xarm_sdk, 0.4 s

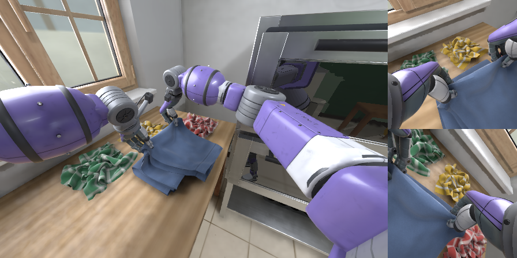R 659 -267 918, -19 -29 -94, 84 44 -31, 3, tips 17 40 124, 21 58 126, 4 57 126, -13 53 122. L 575 -118 918, -15 -42 -89, -89 -34 31, 1, tips 16 -42 122, 19 -60 125, 4 -58 125, -13 -53 122. Base. Head -34 34. Camera 183 -50 1243, 68 -47 -56, -56 -83 0
right.set_servo_cartesian([658.9, -267.1, 918.1, -161.8, 9.2, 120.6])
right.set_gripper_position(24)
right.move_thumb(17.2, 40.1, 123.6)
right.move_index(21.3, 58.3, 126.1)
right.move_middle(3.6, 57.3, 125.6)
right.move_ring(-13.0, 53.0, 122.5)
left.set_servo_cartesian([575.0, -118.4, 917.7, 160.8, -18.7, -62.8])
left.set_gripper_position(11)
left.move_thumb(16.3, -42.4, 122.4)
left.move_index(19.4, -59.5, 125.4)
left.move_middle(4.1, -57.8, 124.5)
left.move_ring(-12.6, -53.2, 122.0)
base.move(0.0, 0.0, 0.0)
head.move(-34.3, 34.3)

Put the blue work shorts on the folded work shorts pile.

right.set_servo_cartesian([662.2, -265.4, 912.0, -162.3, 7.9, 120.0])
right.set_gripper_position(0)
right.move_thumb(18.6, 66.8, 110.7)
right.move_index(19.6, 38.9, 117.7)
right.move_middle(4.0, 48.9, 121.1)
right.move_ring(-12.5, 50.8, 121.6)
left.set_servo_cartesian([578.0, -117.1, 911.3, 161.2, -17.4, -63.4])
left.set_gripper_position(0)
left.move_thumb(18.9, -65.3, 111.2)
left.move_index(19.7, -42.0, 118.2)
left.move_middle(4.6, -50.9, 120.9)
left.move_ring(-12.5, -53.3, 121.7)
base.move(-0.1, 0.0, 0.0)
